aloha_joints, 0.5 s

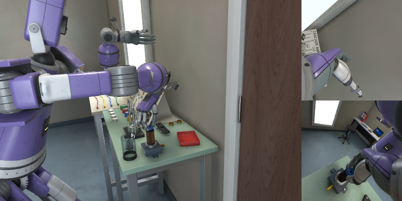R joints 116 -10 -99 57 111 -115 -153, 441 58 120, -1 0 -100, -75 -66 0, 25, tips 15 26 124, 24 66 125, 6 66 124, -10 43 56. L joints 68 48 23 132 35 -98 123, 483 401 498, 94 -33 3, -32 -90 28, 96, tips 15 12 123, 21 -106 124, 4 -106 125, -13 -107 122. Torso joints 421. Base. Camera 443 -757 473, 1 96 -28, 100 -4 -8
[1.178, 0.836, 0.394, 2.301, 0.604, -1.704, 2.145, 1.00, 0.015, 0.012, 0.123, 0.021, -0.106, 0.124, 0.004, -0.106, 0.125, -0.013, -0.107, 0.122, 2.024, -0.169, -1.735, 0.996, 1.936, -2.012, -2.662, 0.26, 0.015, 0.026, 0.124, 0.024, 0.066, 0.125, 0.006, 0.066, 0.124, -0.010, 0.043, 0.056, 0.421, 0.000, 0.000, 0.000]

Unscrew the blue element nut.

[1.175, 0.834, 0.395, 2.303, 0.603, -1.704, 2.145, 1.00, 0.015, 0.012, 0.123, 0.021, -0.106, 0.124, 0.004, -0.106, 0.125, -0.013, -0.107, 0.122, 1.974, 0.059, -1.639, 1.111, 2.154, -1.695, -1.900, 0.35, 0.015, 0.022, 0.124, 0.024, 0.071, 0.125, 0.006, 0.070, 0.125, -0.010, 0.041, 0.064, 0.422, 0.000, 0.000, 0.000]
